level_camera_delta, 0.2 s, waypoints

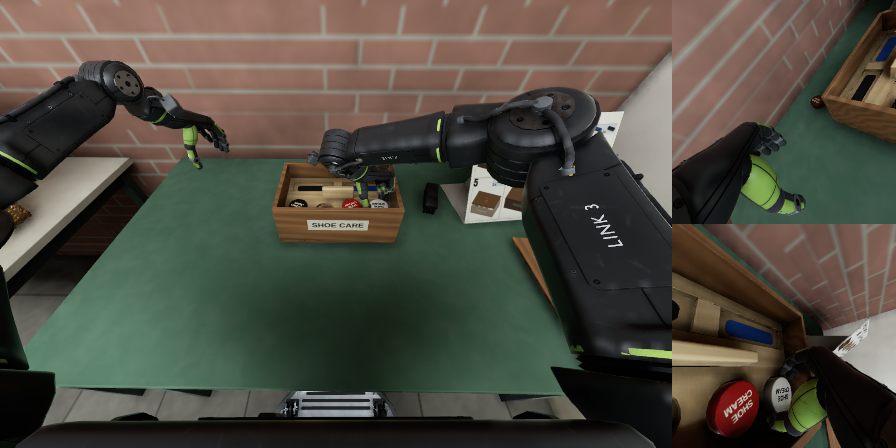R 112 424 446, 28 93 -22, 63 -1 78, 54, tips 15 12 125, 24 81 126, 6 81 126, -10 40 60, -22 40 54. L -329 329 527, 0 100 0, -42 0 -91, 75, tips 15 -2 125, 21 -92 125, 4 -92 125, -13 -92 122, -27 -92 108. Base. Head 0 49. Camera 529, 0 75 66, 100 0 0

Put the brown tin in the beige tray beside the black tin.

R500500500t500500500i500500500m500500500r500500502l501500504 L500500500500500500501t500500500i500500500m500500500r500500500l500498500 B500500500
